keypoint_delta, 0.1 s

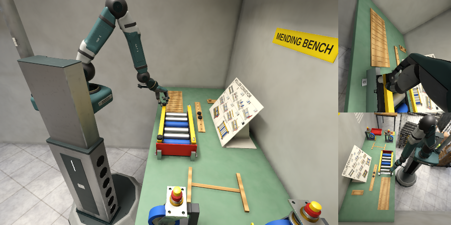R -21 533 999, 22 95 -20, 74 -4 67, 16, tips 15 25 124, 15 69 126, 7 43 74. Base. Camera 654, 1 52 86, 100 -2 0

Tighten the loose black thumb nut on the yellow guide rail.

R500501500512498511488500490t500506499i501493499m500501500 B500500500
